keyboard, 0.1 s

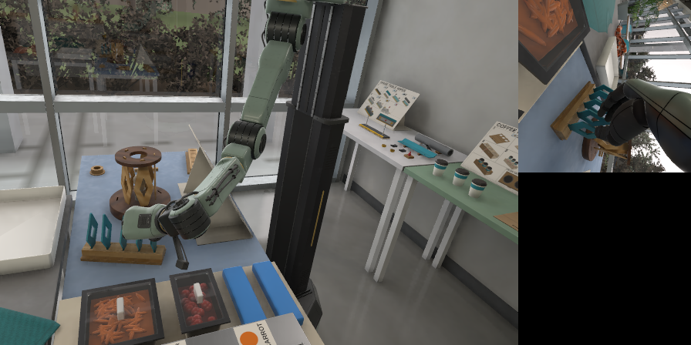R -236 588 768, -6 64 76, -100 -1 -7, 19, tips 19 37 149, 31 75 150, 8 75 150, -13 48 80. Base. Camera 1486, 5 44 90, 99 -11 0

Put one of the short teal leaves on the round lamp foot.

> f9 w5
